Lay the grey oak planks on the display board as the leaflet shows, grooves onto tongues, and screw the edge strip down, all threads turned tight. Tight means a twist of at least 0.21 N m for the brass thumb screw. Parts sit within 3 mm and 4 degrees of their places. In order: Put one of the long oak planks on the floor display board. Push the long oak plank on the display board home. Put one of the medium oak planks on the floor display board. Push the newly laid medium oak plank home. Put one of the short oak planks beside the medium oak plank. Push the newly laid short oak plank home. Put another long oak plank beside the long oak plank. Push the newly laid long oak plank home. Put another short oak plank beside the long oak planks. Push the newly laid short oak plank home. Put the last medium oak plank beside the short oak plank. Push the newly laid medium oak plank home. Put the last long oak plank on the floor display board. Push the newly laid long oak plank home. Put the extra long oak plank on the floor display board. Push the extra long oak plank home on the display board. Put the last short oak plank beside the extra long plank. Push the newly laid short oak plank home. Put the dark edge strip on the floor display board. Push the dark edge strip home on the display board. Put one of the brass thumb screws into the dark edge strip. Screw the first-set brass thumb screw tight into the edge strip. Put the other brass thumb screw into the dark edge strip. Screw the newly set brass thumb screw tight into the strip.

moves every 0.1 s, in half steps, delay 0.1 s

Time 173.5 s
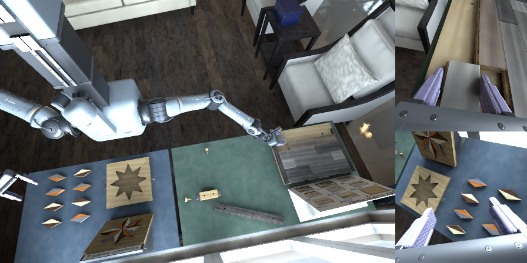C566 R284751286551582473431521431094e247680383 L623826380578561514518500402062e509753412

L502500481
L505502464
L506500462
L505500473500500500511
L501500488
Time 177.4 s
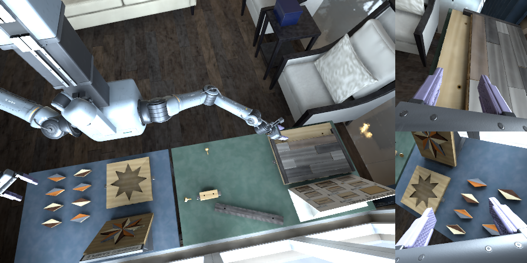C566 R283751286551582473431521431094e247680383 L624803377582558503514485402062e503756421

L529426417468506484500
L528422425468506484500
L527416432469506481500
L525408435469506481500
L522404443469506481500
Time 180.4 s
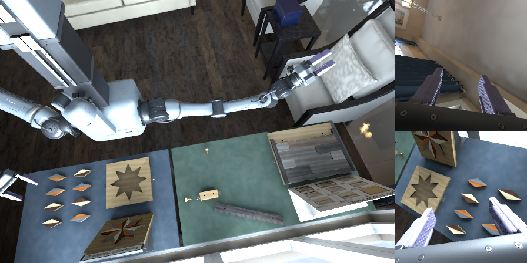C566 R283751286551582473431521431094e247680383 L622664410573441534435425509062e514754397

L465504603468482489500
L462512602468482489500
L461522600469482490500
L462530598470480492500e500500496
L461538594469480495500e501498497
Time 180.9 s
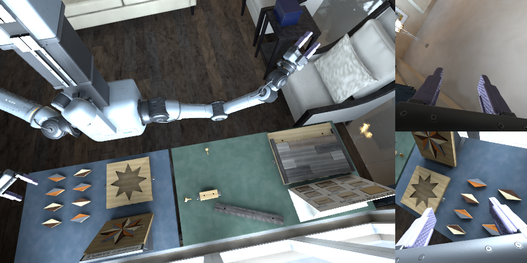C566 R283751286551582473431521431094e247680383 L611668439559449563426435518062e515755395

L459546590469480495500
L459556586469480495500
L459564581468482498500
L459570577468482498500
L460576570469480499500
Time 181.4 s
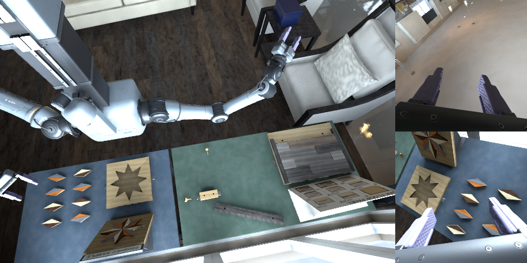C566 R283751286551582473431521431094e247680383 L600685462545470584420444522062e515756392

L459582562468480502500
L460588555468482502500
L461594548466482503500e499502494
L460598541466482503500
L460600532467484505500
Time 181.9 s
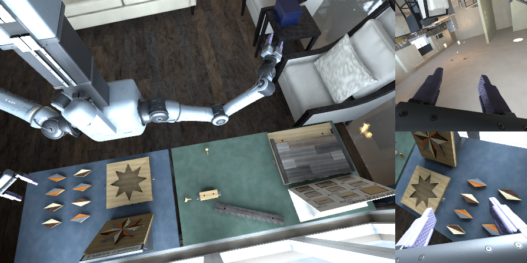C566 R283751286551582473431521431094e247680383 L588710477529499596417450525062e515756389

L460604523466484507500
L460606514466484507500
L463606506466486507500e505496469
L463606497467486509500e507490455
L464606489467488509500e510484451
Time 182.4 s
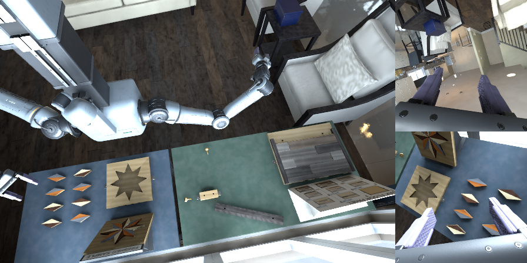C566 R283751286551582473431521431094e247680383 L577739480514531594417453529062e516756381

L466606479465488510500e509478449
L467604472466490512500e511470448
L468600464466490512500e509464449
L468600456466492512500e508462452
L467596449466492512500e508458456
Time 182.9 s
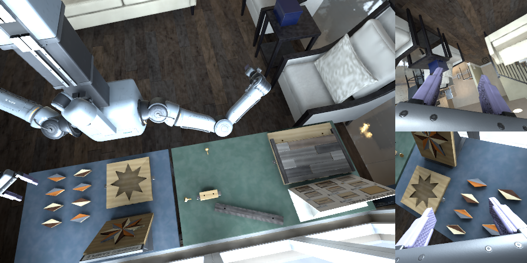C566 R283751286551582473431521431094e247680383 L568768471501561579419455536062e519748367

L468592442467494514500e508454461
L471586434467496514500e508450465
L473580429467496514500e509444473
L472576423465496515500e505442478
L472570418464498513500e503448483
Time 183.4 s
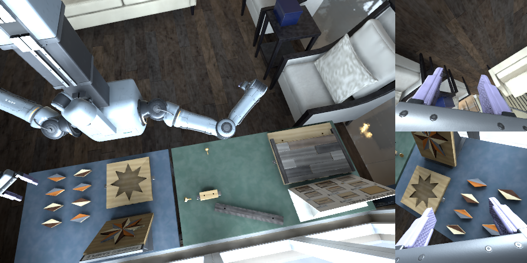C566 R283751286551582473431521431094e247680383 L560792453489583555423458547062e520734358

L472566414464500513500e504454489
L474560408467500514500e506456493
L475550406467502514500e502454495
L476544403464504513500e503454501
L475538401464504513500e503452505
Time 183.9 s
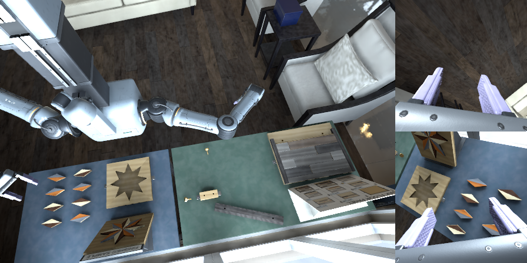C566 R283751286551582473431521431094e247680383 L553808427478594525428467561062e521721355

L477528400467504514500e502448508
L478516398466506512500e500448509
L477508396466506512500e499454512
L477504396466508512500e498456514
L478500398465510510500e498458519
